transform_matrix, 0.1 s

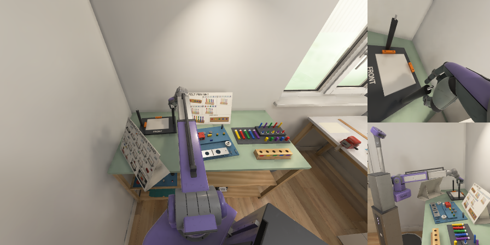R 647 -471 1023, 0 0 -100, 99 -16 0, 8, tips 8 29 121, 23 69 122, 6 35 80, -8 31 74, -18 32 65. Base. Head -49 44. Camera 11 107 1667, 48 -54 -69, -75 -66 0
matrix: 0.163 0.987 0.001 0.647 0.987 -0.163 -0.002 -0.471 -0.002 0.001 -1.000 1.023; gripper: 0.008; thumb: 0.008 0.029 0.121; index: 0.023 0.069 0.122; middle: 0.006 0.035 0.080; ring: -0.008 0.031 0.074; little: -0.018 0.032 0.065
base: 0.000 0.000 0.000
head: -0.847 0.759

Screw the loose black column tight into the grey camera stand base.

gripper: 0.001; thumb: 0.000 0.037 0.121; index: 0.031 0.062 0.122; little: -0.017 0.032 0.064
